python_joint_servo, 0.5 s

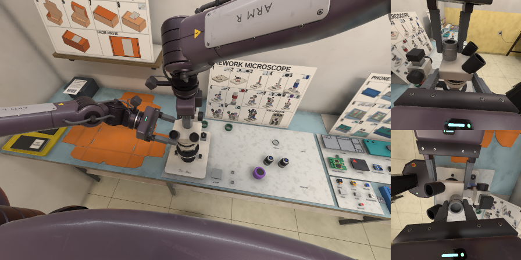R joints 132 -11 -125 89 -46 41 -87, 447 95 258, 1 0 -100, 98 18 1, 35. L joints 93 74 -124 111 -10 44 -128, 428 134 205, 3 -94 -34, -100 -3 -2, 75. Torso joints 732. Base. Camera 127 16 672, 56 9 -82, 16 -99 0
right.servo_j([2.303, -0.184, -2.186, 1.552, -0.800, 0.714, -1.519])
right.gripper.move(0.035)
left.servo_j([1.628, 1.288, -2.160, 1.934, -0.181, 0.761, -2.226])
left.gripper.move(0.075)
torso.move(0.732)
base.move(0.000, 0.000, 0.000)

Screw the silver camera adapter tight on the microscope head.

right.servo_j([2.142, -0.124, -2.005, 1.491, -1.106, 0.589, -0.592])
right.gripper.move(0.027)
left.servo_j([1.628, 1.287, -2.159, 1.934, -0.184, 0.763, -2.215])
left.gripper.move(0.067)
